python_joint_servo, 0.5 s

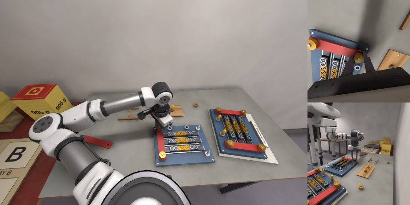R joints -52 88 81 137 85 97 160, 558 -88 60, 0 0 -100, 90 43 0, 27. Torso joints 611. Base. Camera 250 -12 554, 70 -11 -71, -15 -99 0
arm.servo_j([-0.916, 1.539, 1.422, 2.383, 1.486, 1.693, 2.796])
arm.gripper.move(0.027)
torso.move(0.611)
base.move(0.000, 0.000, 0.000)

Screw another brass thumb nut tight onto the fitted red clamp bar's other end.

arm.servo_j([-0.915, 1.537, 1.425, 2.379, 1.488, 1.692, 2.792])
arm.gripper.move(0.042)
